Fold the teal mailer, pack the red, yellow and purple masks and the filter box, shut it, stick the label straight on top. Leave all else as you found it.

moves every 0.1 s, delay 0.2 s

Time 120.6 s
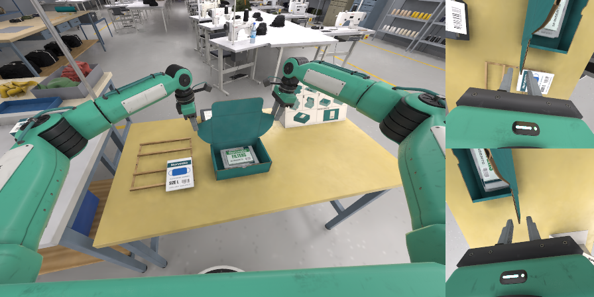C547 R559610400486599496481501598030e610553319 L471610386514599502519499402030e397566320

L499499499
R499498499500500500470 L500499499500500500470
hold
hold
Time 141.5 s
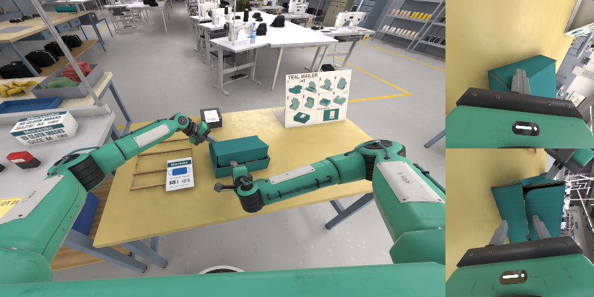C547 R511643351482551584490414550060e608585315 L491643395573567513566426511000e397594313

R507479493496500499500
R508475498495500499504
R508474502495500499500e511475500
R508475503495500499500
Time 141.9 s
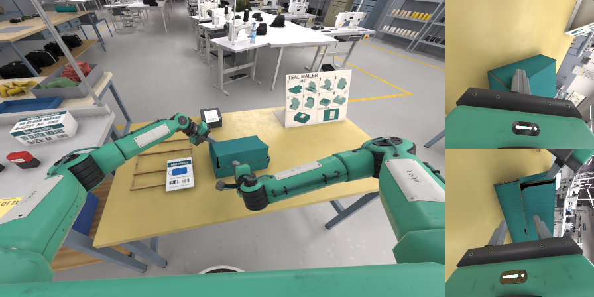C547 R514637348483557580488418556064e611582315 L491643394573567513566426511000e397594313

R507478508494500498500
R505483512492500498500
R501493517492500499500
R497504518493500499503
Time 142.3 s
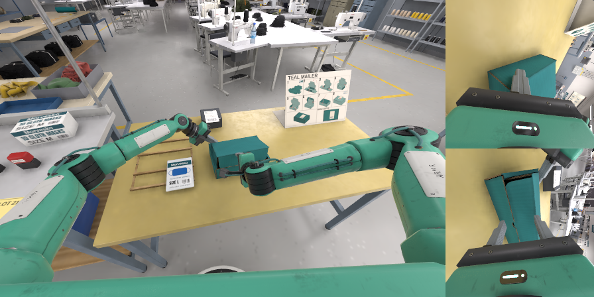C547 R517628351484564575486423563063e615572315 L491643395573567512566426511000e397594313

R497506512495500499500
hold
hold
hold
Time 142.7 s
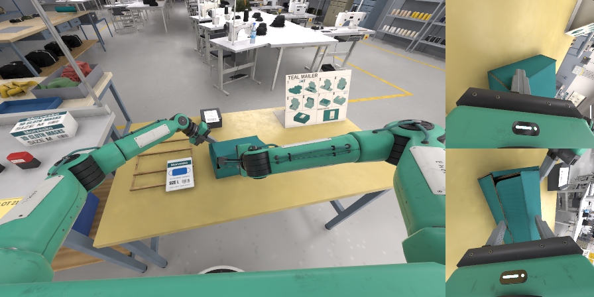C547 R516629357485571569486430570066e615569315 L491643394573567512566426511000e397594313

hold
hold
R503511500500499500500
R505522502500498500500e503508497
R506527502
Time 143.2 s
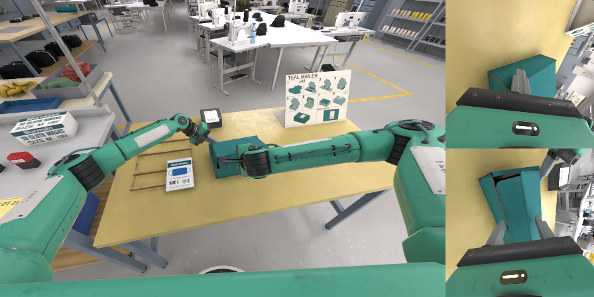C547 R516629356485571569486430569066e615568315 L491643395573567513566426511000e397594313

R505527501500499500500 L498498499
R503526499 L487494500500498500500
R502521499 L473487499500496500500
R500513499 L461479496500495500500e469488488
